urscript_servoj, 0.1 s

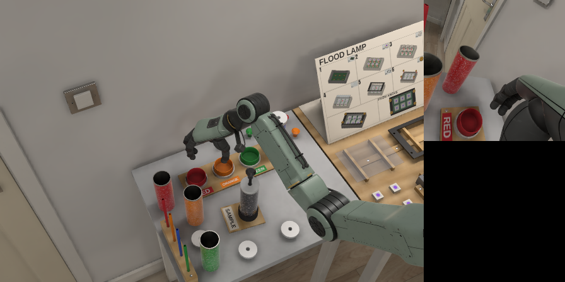R joints -23 35 80 23 -85 -36, 662 348 123, 0 0 -100, 46 89 0, 76, tips 19 9 148, 31 103 150, 9 103 150, -13 48 80. Torso joints 660. Camera -217 495 1339, 60 -11 -79, -21 -98 -2
servoj([-0.3994, 0.6090, 1.3981, 0.3986, -1.4858, -0.6203])
rq_move(88)
set_thumb([0.019, 0.009, 0.148])
set_index([0.031, 0.103, 0.150])
set_middle([0.009, 0.103, 0.150])
set_ring([-0.013, 0.048, 0.080])
set_torso([0.660])

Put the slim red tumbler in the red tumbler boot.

servoj([-0.4602, 0.6496, 1.4256, 0.3679, -1.5305, -0.5439])
set_index([0.031, 0.104, 0.150])
